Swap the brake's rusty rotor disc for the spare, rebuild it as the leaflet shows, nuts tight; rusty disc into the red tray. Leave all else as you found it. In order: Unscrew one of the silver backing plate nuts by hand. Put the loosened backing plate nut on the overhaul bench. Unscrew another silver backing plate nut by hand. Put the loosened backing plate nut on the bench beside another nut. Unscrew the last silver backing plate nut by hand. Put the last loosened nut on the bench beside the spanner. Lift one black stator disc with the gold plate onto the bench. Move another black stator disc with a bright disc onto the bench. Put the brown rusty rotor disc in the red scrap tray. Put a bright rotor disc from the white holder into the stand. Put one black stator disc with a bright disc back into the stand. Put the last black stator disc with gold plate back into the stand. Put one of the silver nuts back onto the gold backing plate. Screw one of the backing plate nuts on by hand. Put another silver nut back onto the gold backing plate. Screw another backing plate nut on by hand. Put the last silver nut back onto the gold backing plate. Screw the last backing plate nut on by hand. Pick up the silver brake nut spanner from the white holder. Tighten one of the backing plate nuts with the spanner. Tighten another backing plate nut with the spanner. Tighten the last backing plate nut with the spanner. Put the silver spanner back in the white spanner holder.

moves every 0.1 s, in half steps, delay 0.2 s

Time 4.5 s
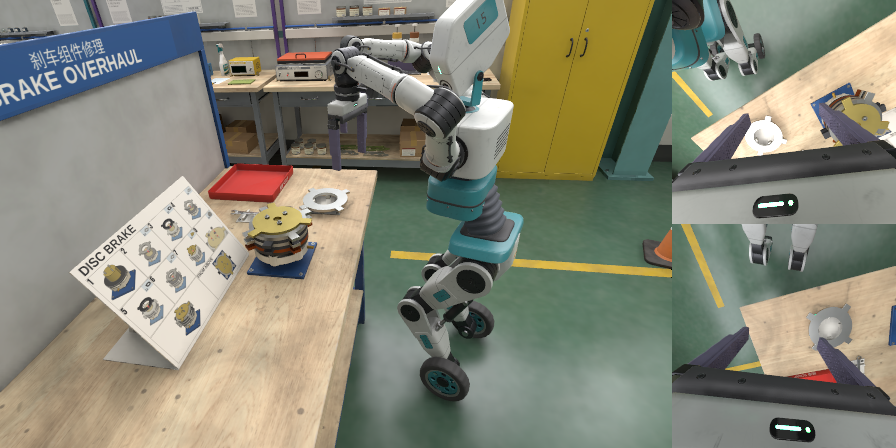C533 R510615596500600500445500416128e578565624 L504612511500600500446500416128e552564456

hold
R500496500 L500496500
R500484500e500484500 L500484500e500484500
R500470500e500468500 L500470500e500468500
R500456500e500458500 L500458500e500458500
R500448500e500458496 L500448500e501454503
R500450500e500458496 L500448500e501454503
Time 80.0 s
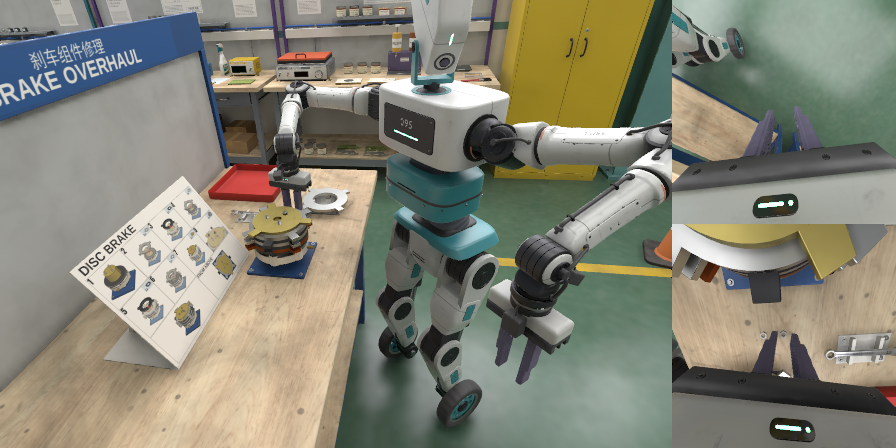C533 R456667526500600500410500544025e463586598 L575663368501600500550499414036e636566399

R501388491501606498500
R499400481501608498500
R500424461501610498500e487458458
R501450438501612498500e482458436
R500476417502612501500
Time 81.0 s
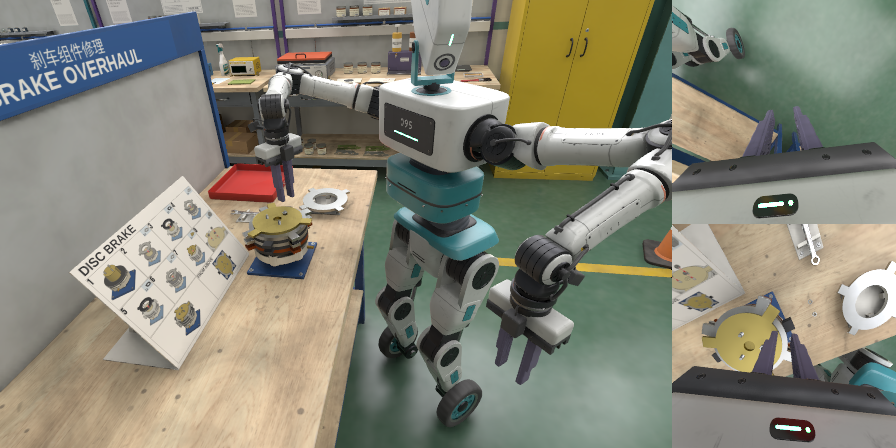C533 R456635499501600501575499566025e459568576 L575663368501600500550499414036e636566399

R500522468497534501500
R500526488497514501476
R499518497
R500506500e502494501
R500500500500498500500
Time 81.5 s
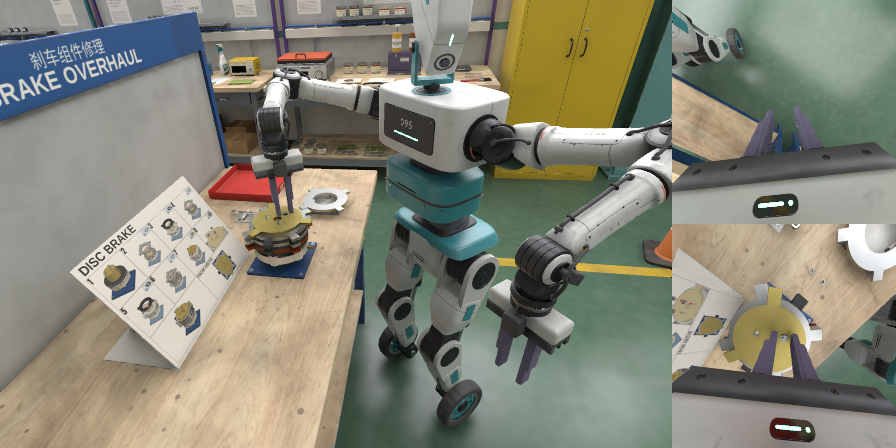C533 R456640488500600500595500533025e458568563 L575663368501600500550499414036e636566399

hold
hold
hold
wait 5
R499498502500450500500
R499498502500400500500
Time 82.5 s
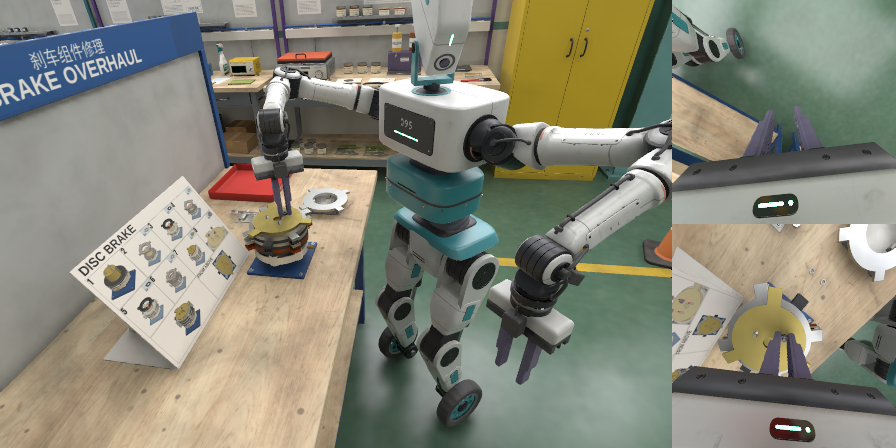C533 R456641488500600500594500533012e458567563 L575663368501600500550499414036e636566399

R497498501500382500500
R497498501500382500500
R497498501500382500500
R498498499499380502500
R498498499499380502500e499504502
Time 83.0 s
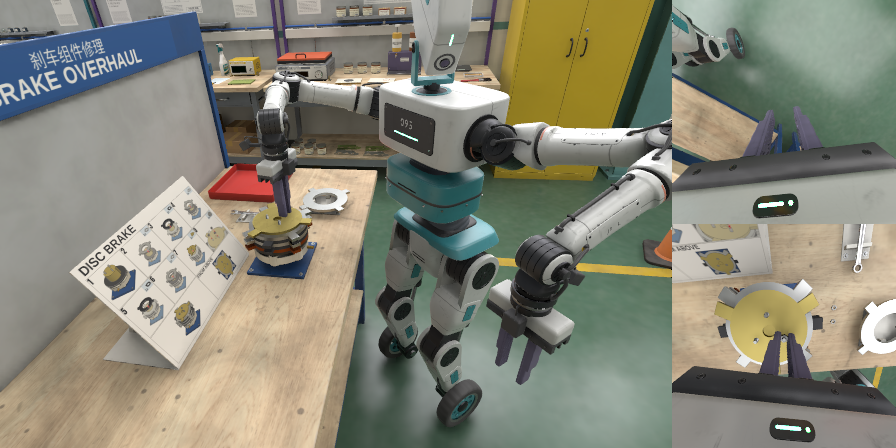C533 R456641488501600500531499595012e457570563 L575663368501600500550500414036e636566399

R498498499500380500500
R498498499500380500500
R498498499498380499500
R498498499498380499500
R498498499497380501500
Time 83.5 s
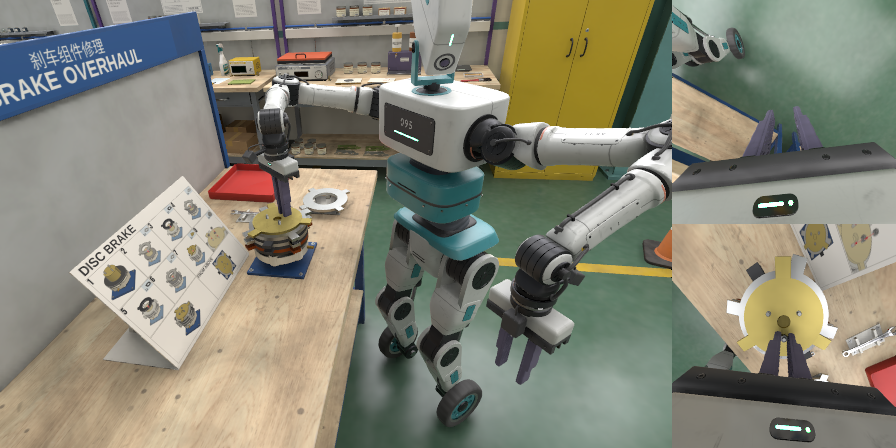C533 R456640488500600501427499569012e457573563 L575663368501600500550499414036e636566399

R498498499499380502500e500500500
R499498497500380500500
R499498497500380500500
R499498497500380500500
R499498497498380499500
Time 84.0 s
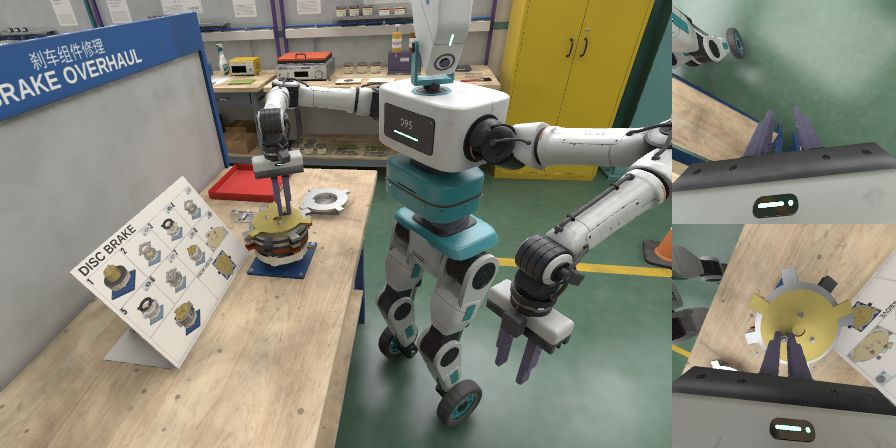C533 R456640488500600500407500464013e456575563 L575663368501600500550500414036e636566399

R499498497498380499500
R501498498500380500500
R501498498500380500500e500500500
R501498498500380500500
R500498500500380500500
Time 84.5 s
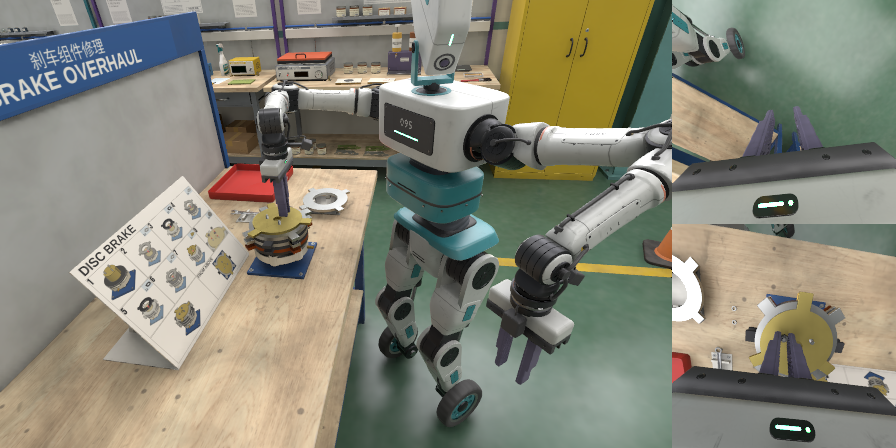C533 R456640488500600500492500400013e456578563 L575663368501600500550499414036e636566399

R500498500500380500500
R500498500500388500510
R500498500500430500508
R500498500500474500500
hold
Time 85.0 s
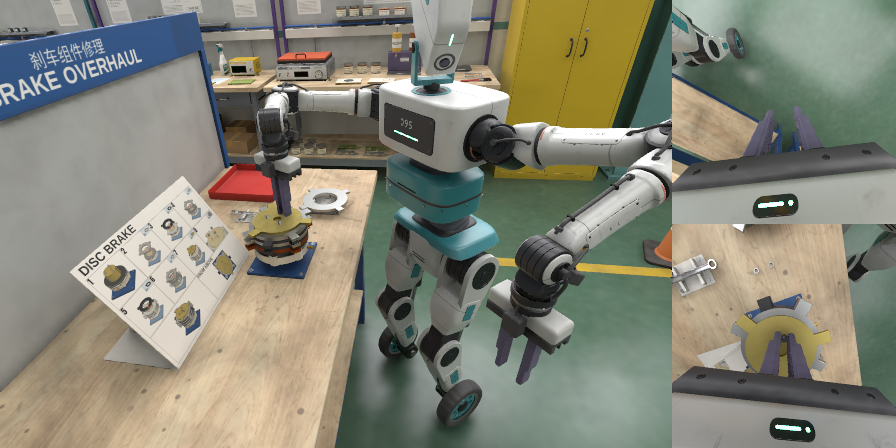C533 R456640488500600500584500446022e456580563 L575663368501600500550499414036e636566399

R500500500500508500500
R500500500500550500500
R500500500500594500500e501492503
R502500501500612500500
R500500500500616500500
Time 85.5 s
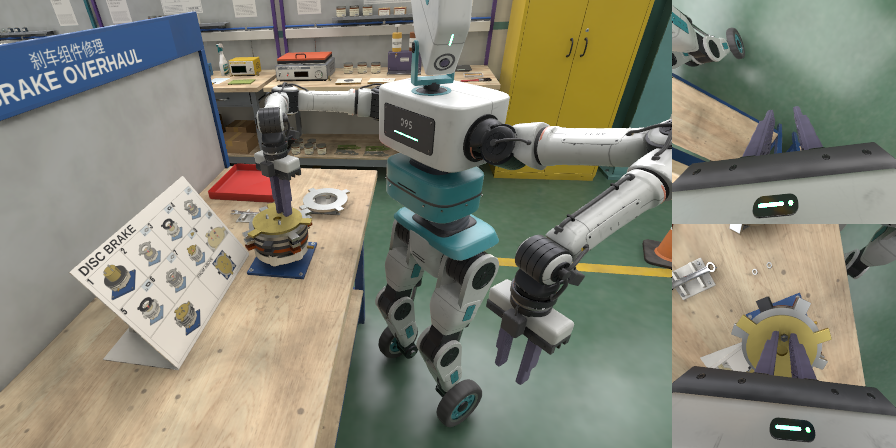C533 R456640488500600500562500421020e456579563 L575663368501600500550499414036e636566399

R500500500500616500500
R500500500500616500500e502488501
R500500500500616500500
R500500500500616500500
R500500500500616500500
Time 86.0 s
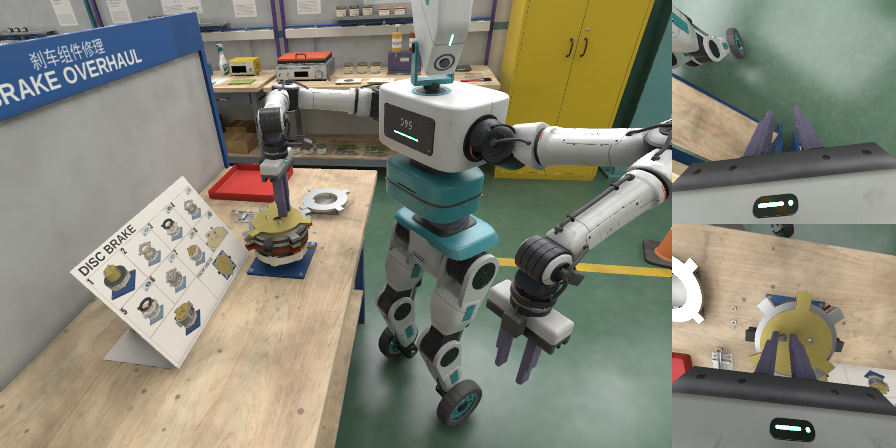C533 R456640488500600500469500405020e456577563 L575663368501600500550500414036e636566399

R500500500500616500500
R500500500500618500500
R500500500500618500500e501488505
R500500500499616502500
R500500500499616502500
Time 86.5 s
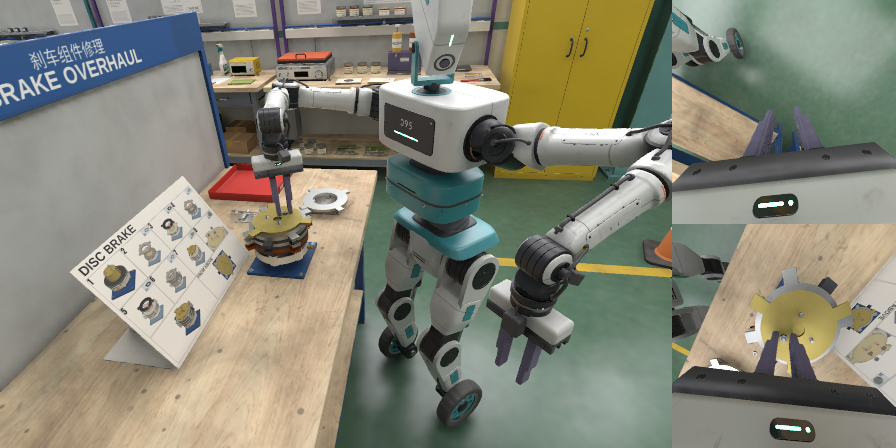C533 R456640488500600500401500484020e456576563 L575663368501600500550499414036e636566399

R500502500500616500500
R500500500500616500500
R500498500500616500500e503486499
R500498500500616500500
R500500500500616500500
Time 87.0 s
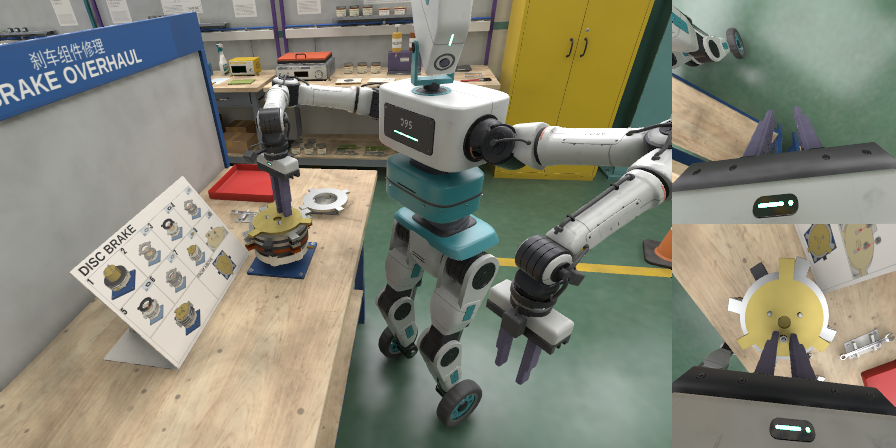C533 R456640488500600500440500580020e456574563 L575663368501600500550499414036e636566399

R500502500500616500500
R500500500500616500500
R500498500500616500500e503484502
R500500500500616500500
R500500500500608500480
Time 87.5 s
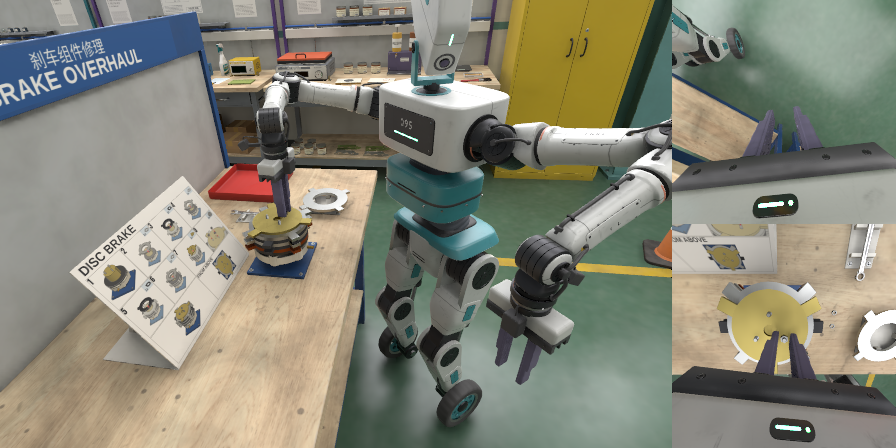C533 R456640488500600500543500590020e457571563 L575663368501600500550500414036e636566399

R500500500500568500500
R502500501500526500500
hold
R498500499500492500500
R498500499500450500500
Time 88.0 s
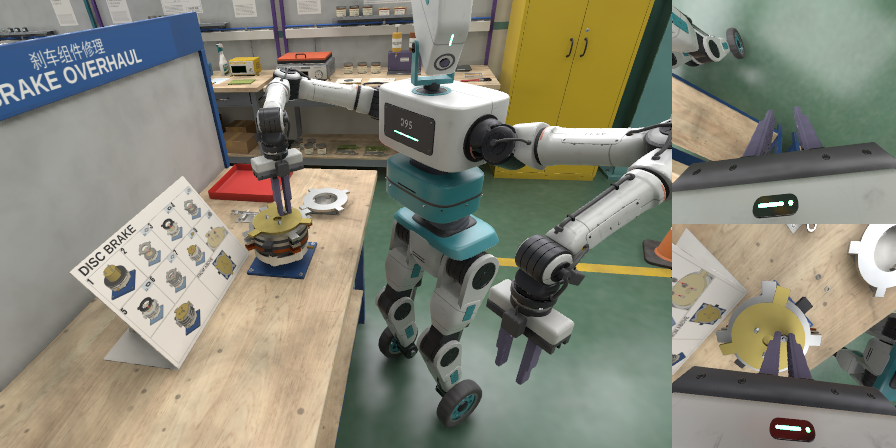C533 R456640488500600500588500547013e458568563 L575663368501600500550499414036e636566399

R498500499500406500500
R500500500500388500500
R500500500500386500500e498506499
R500500500500384500500
R500500500500382500500
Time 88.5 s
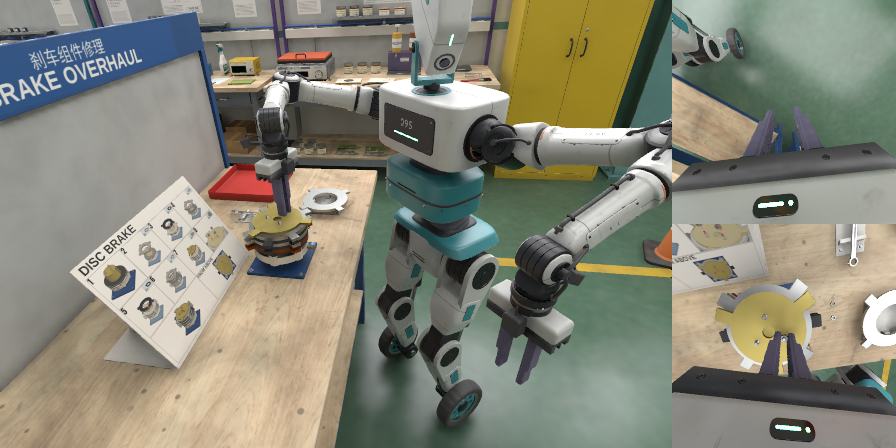C533 R456640488500600500539500592012e457570563 L575663368501600500550500414036e636566399

R500500500500384500500
R500500500500384500500
R500500500500384500500
R500500500500384500500e500502500
R500500500500384500500
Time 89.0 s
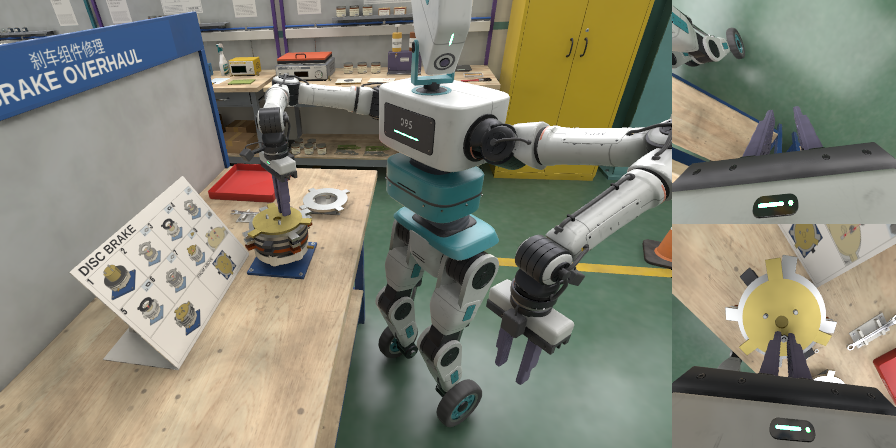C533 R456640488500600500436500577012e456573563 L575663368501600500550500414036e636566399

R500500500500384500500
R500500500500382500500
R498500499500382500500
R498500499500384500500
R498500499500384500500
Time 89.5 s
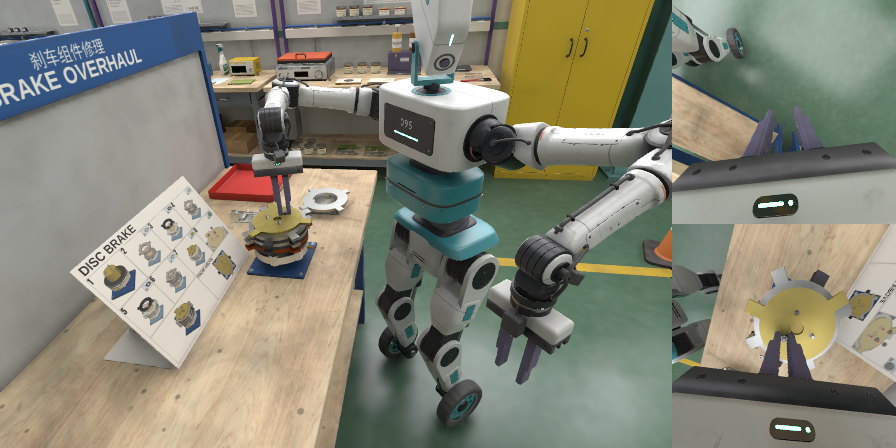C533 R456640488499600500402500478012e456575563 L575663368501600500550500414036e636566399

R498500499500384500500e500502500
R498500499500384500500
R498500499500384500500
R498500499500384500500
R498500499500384500500
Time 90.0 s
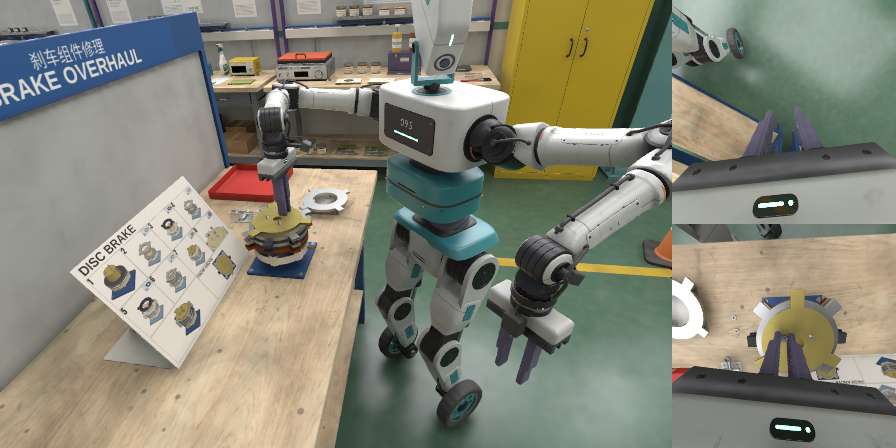C533 R456640488500600500474500403012e456577563 L575663368501600500550500414036e636566399

R498500499500384500500
R498500499500384500500e500500500
R498500499500392500510
R498500499500432500508
hold
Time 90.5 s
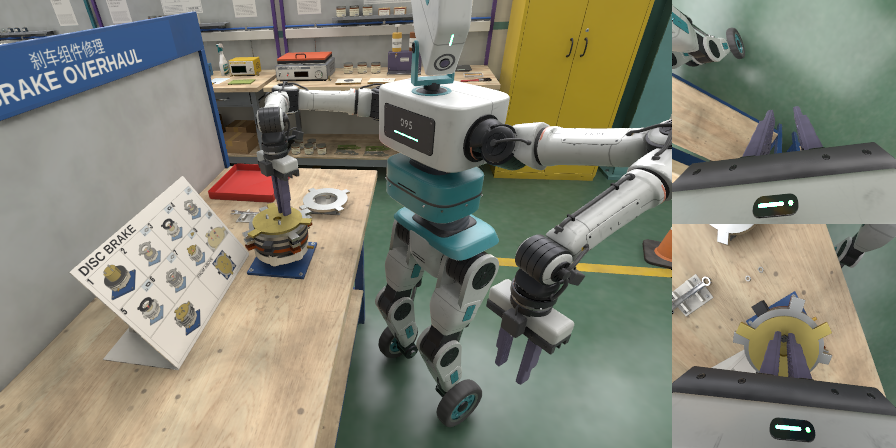C533 R456640488500600500573500432012e456579563 L575663368501600500550499414036e636566399

R500500500500496500500
hold
hold
hold
hold
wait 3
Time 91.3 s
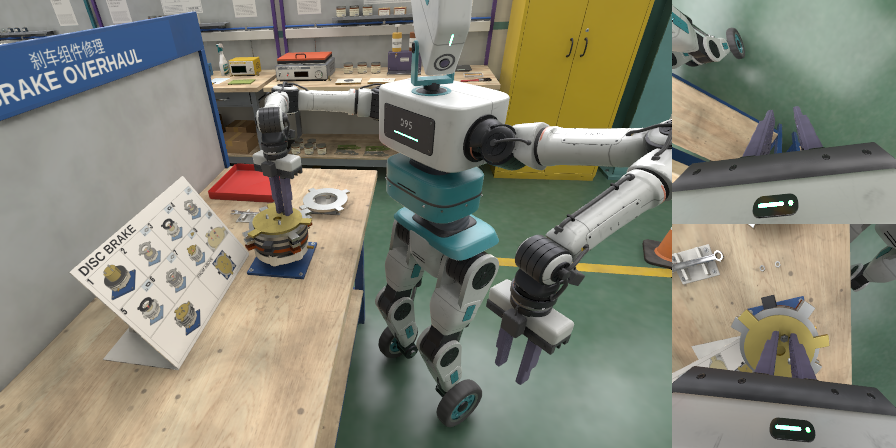C533 R456640488500600500585500448020e456579563 L575663368501600500550500414036e636566399

R500502500
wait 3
R500500500500548500500
R500500500500596500500
R500500500500614500500
R500500500500616500500
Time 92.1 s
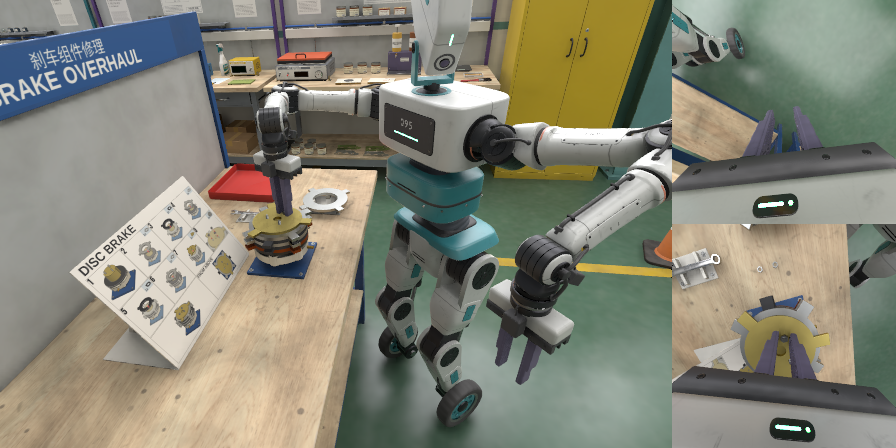C533 R456640488500600500577500436020e456579563 L575663368501600500550500414036e636566399

R500500500500618500500e502486501
R500500500500618500500
R501500498500616500500
R501500498500616500500
R500500500500616500500
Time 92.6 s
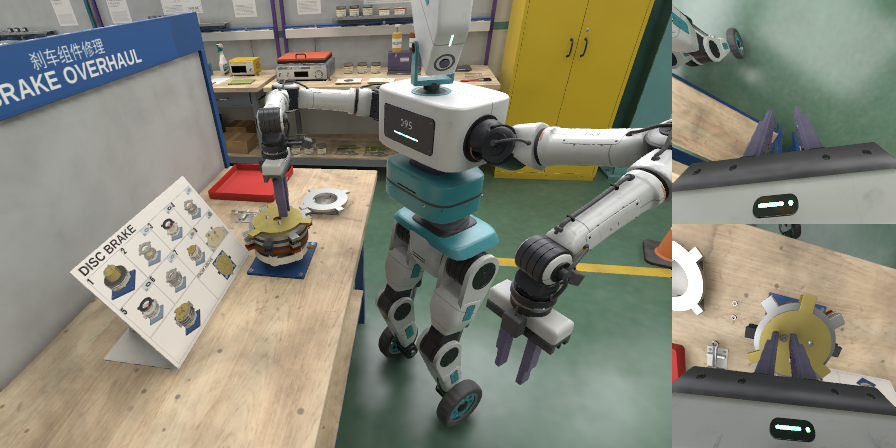C533 R456640488500600500479500402020e456577563 L575663368501600500550500414036e636566399

R500500500500616500500
R500500500500616500500
R500500500500616500500
R500500500500616500500e502486501
R500500500500616500500
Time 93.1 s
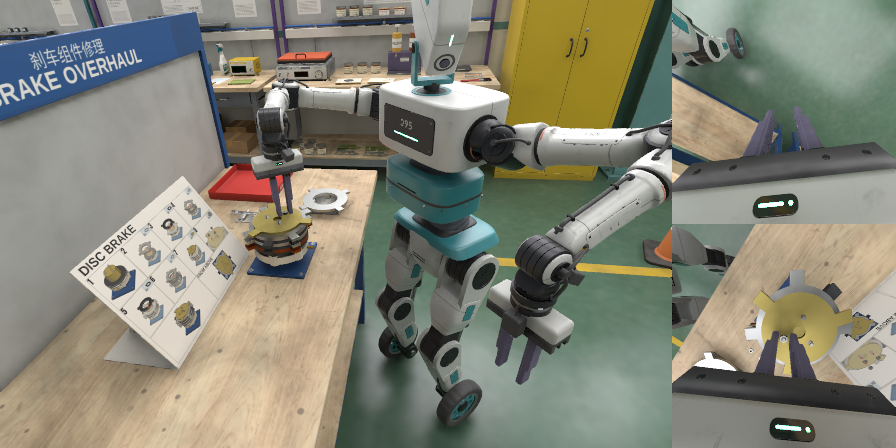C533 R456640488500600500404500473020e456576563 L575663368501600500550499414036e636566399

R502498501500616500500
R502500501500616500500
R500500500502616501500
R500500500502618501500
R500500500500618500500e504482498
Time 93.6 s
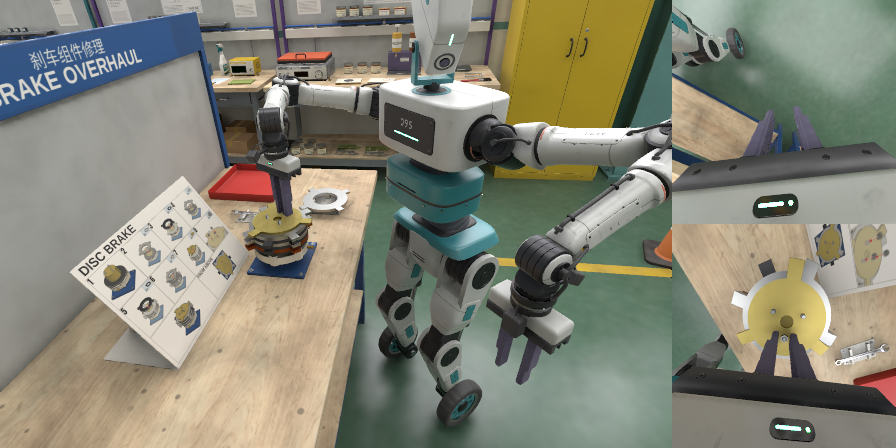C533 R456640488500600500431500573020e456573563 L575663368501600500550499414036e636566399

R500500500500616500500
R500500500500616500500
R500500500500616500500
R500500500500616500500
R500500500500608500480
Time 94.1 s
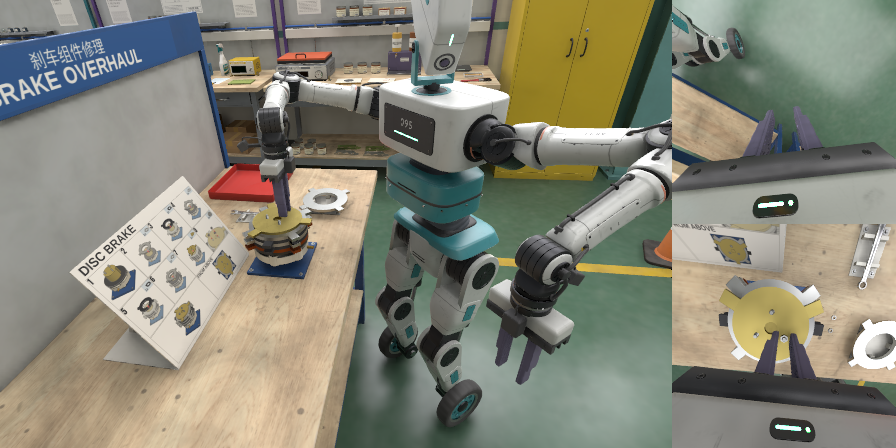C533 R456640488500600500533500594020e457570563 L575663368501600500550500414036e636566399

R500500500500568500500
hold
R500500500500504500500
R500500500500492500500
R500500500500450500500
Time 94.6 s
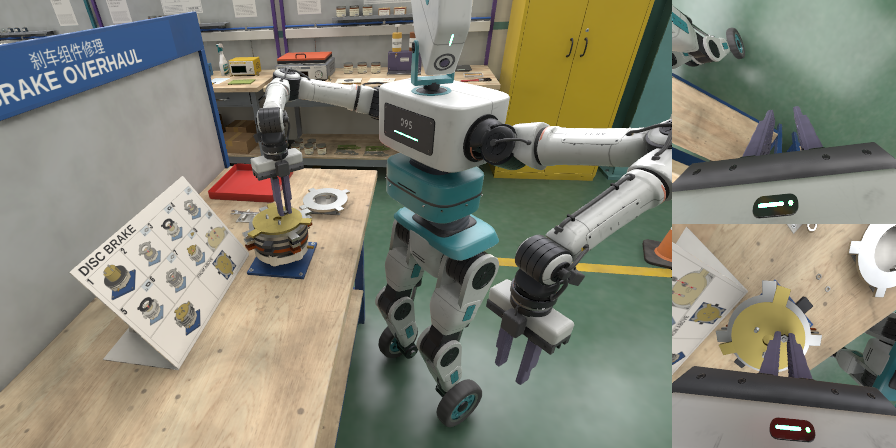C533 R456640488500600500588500548013e457568563 L575663368501600500550499414036e636566399

R500500500500408500500
R500500500500388500500
R500500500500384500500e499504497
R500500500500384500500
R500500500500384500500
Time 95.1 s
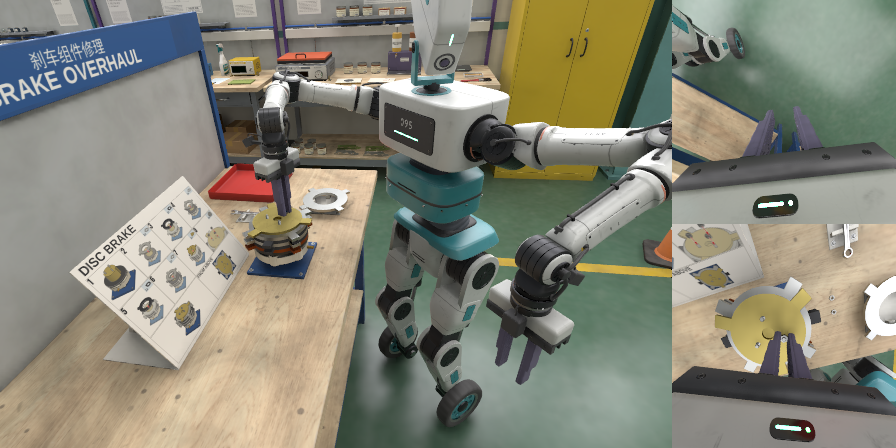C533 R456640488500600500548500588013e457571563 L575663368501600500550499414036e636566399

R500500500500384500500
R500500500500384500500
R500500500500384500500
R500500500500384500500
R500500500498384499500e499504502
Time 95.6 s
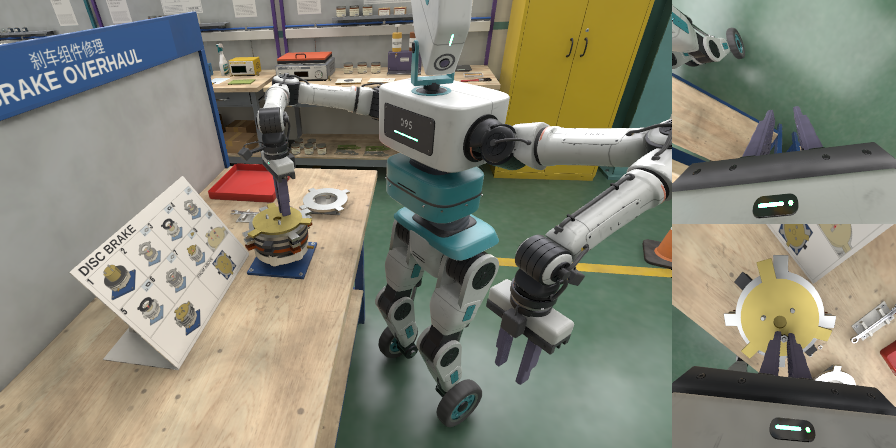C533 R456640488500600501445499583013e457573563 L575663368501600500550500414036e636566399

R500500500498384499500
R500500500500382500500
R500500500500382500500
R500500500500384500500
R500500500500384500500
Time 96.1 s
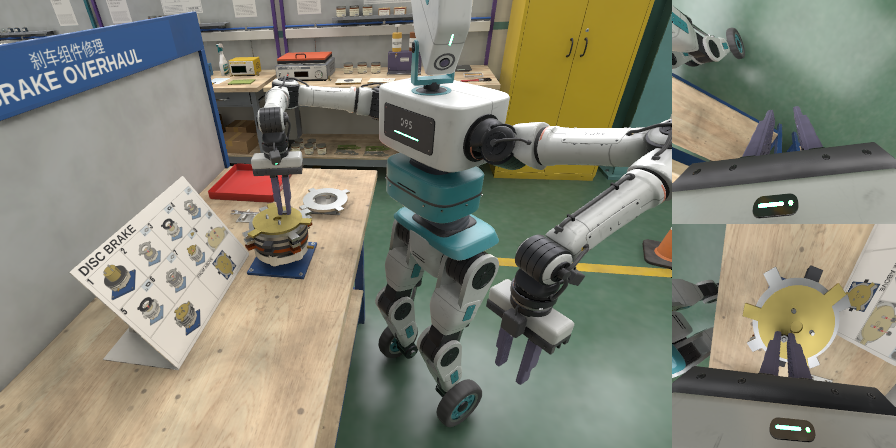C533 R456640488500600500401500489013e456575563 L575663368501600500550499414036e636566399

R501500498500384500500e500502500
R501500498500384500500
R500500500500384500500
R500500500500384500500
R500500500500384500500
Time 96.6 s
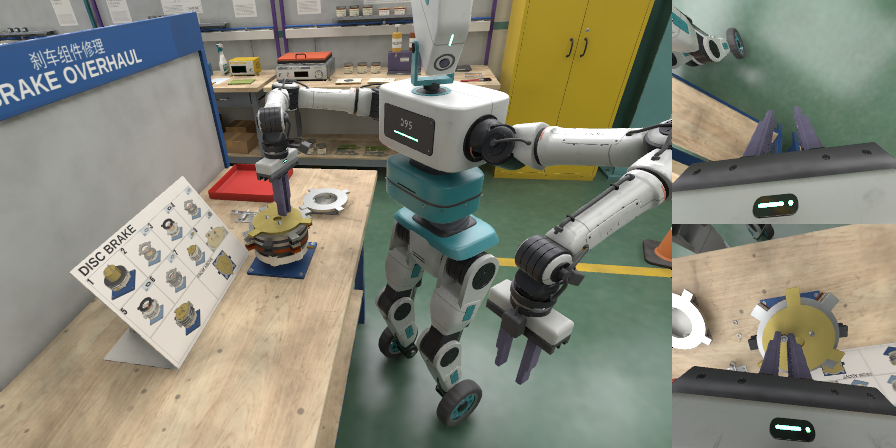C533 R456640488500600500474500404013e456578563 L575663368501600500550500414036e636566399

R500500500500384500500
R500500500500384500500
R500500500500390500510e500498496
R500500500500432500508
R500500500500476500500
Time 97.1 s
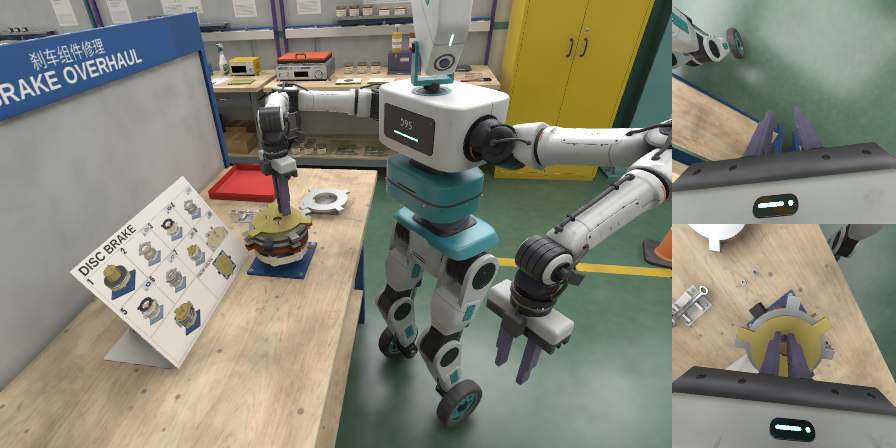C533 R456640488500600499565499424013e456580563 L575663368501600500550500414036e636566399

hold
R500500500502508501500
R500500500502548501500
R500500500500592500500
R500500500500612500500
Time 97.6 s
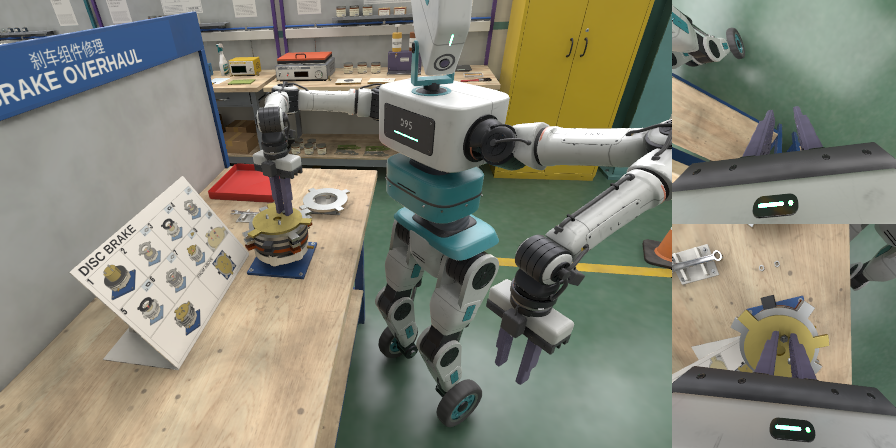C533 R456640488500600500584500446021e456579563 L575663368501600500550499414036e636566399

R500500500500616500500
R500500500500618500500
R500500500500616500500e501492503
R500500500500616500500
R500500500500616500500
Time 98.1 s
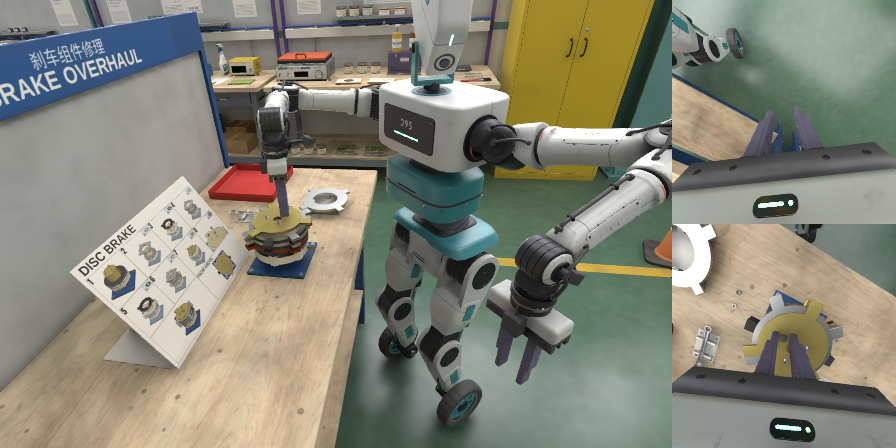C533 R456640488500600500501500400021e456578563 L575663368501600500550499414036e636566399

R500500500500616500500
R500500500500616500500e502488501
R500500500500616500500
R500500500499616502500
R501500498499618502500
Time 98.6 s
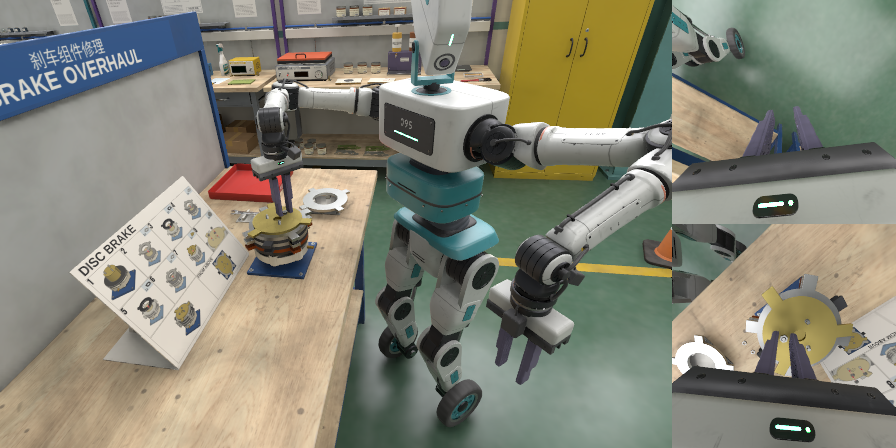C533 R456640488500600500412500452021e456576563 L575663368501600500550499414036e636566399

R500498500500618500500
R500500500500616500500e502486504
R502500501500616500500
R500500500500616500500
R500500500500616500500
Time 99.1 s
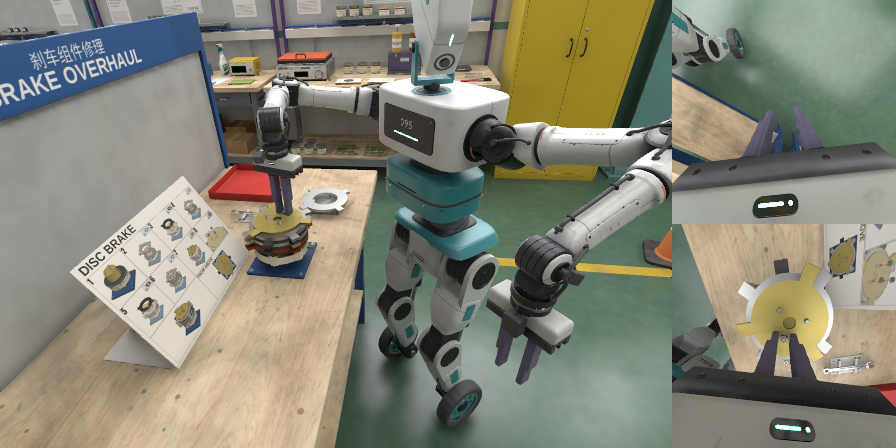C533 R456640488500600500417500556021e456574563 L575663368501600500550500414036e636566399

R500500500500616500500
R500500500500616500500
R500500500500616500500e503486499
R500500500500616500500
R500500500500616500500
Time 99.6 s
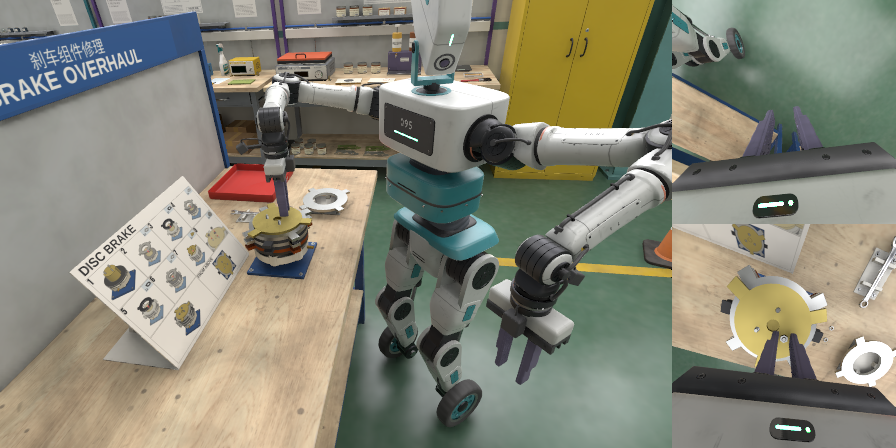C533 R456640488500600500512500599021e457571563 L575663368501600500550500414036e636566399

R500500500500608500480
R501498498500568500500
hold
R500502500500504500500
hold
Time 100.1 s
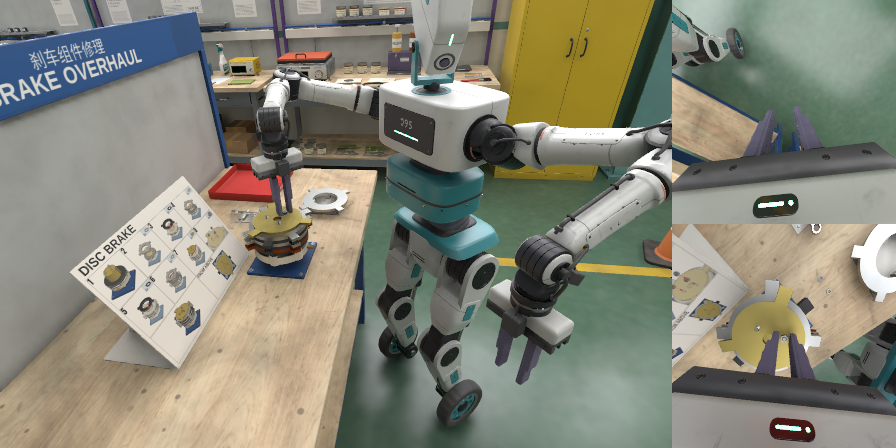C533 R456640488500600500587500549013e457569563 L575663368501600500550499414036e636566399

hold
R500500500500452500500
R500500500500402500500e499504497
R500500500500384500500
R500500500500384500500
